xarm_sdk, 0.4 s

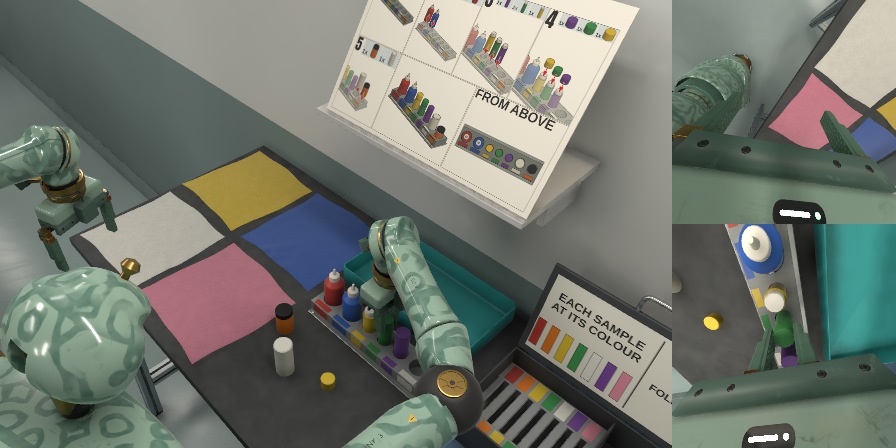R 632 -199 91, 0 0 -100, 94 -34 0, 26. L 437 331 222, 0 -1 -100, 100 0 0, 110. Base. Camera -45 -443 962, 67 35 -66, 46 -89 0
right.set_servo_cartesian([631.7, -199.2, 91.3, 180.0, -0.2, 70.2])
right.set_gripper_position(202)
left.set_servo_cartesian([437.2, 331.0, 221.7, -179.9, 0.5, 89.8])
left.set_gripper_position(850)
base.move(0.0, 0.0, 0.0)

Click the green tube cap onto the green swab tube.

right.set_servo_cartesian([631.6, -199.6, 81.7, 180.1, -0.2, 70.2])
right.set_gripper_position(0)
left.set_servo_cartesian([437.8, 330.8, 221.3, -179.9, 0.5, 89.9])
